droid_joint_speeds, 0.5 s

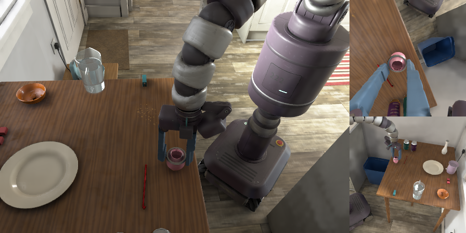R joints 4 21 5 15 3 19 -45, 659 -72 69, 4 12 -99, -50 86 8, 62. Torso joints 186. Camera 1015 120 702, -55 -38 -75, -63 78 6

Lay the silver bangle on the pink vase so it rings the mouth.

[0.00, 0.00, 0.00, 0.00, 0.00, 0.01, 0.00, 0.37, 0.000]
